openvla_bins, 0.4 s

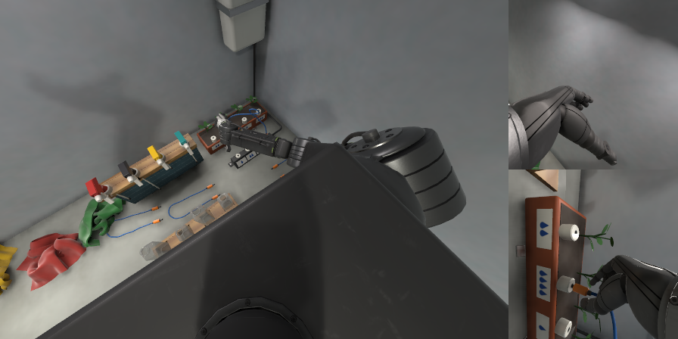R -126 -220 813, 34 -33 88, -89 -41 19, 15, tips 12 20 105, 13 59 106, 6 36 62, -9 34 55, -18 33 50. L -446 -62 107, 3 -74 67, 100 6 1, 81, tips 13 10 103, 18 -89 104, 3 -89 105, -11 -90 102, -24 -88 86. Base. Head -34 66. Camera 783, 0 -41 -91

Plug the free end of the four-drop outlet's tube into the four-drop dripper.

129 126 126 76 114 124 45 128 128 128 128 128 128 128 128 128 128 128 128 128 128 128 128 128 128 128 128 128 255 128 128 128 128 128 128 128 128 128 128 128 128 128 128 128 128 128 128 128 128
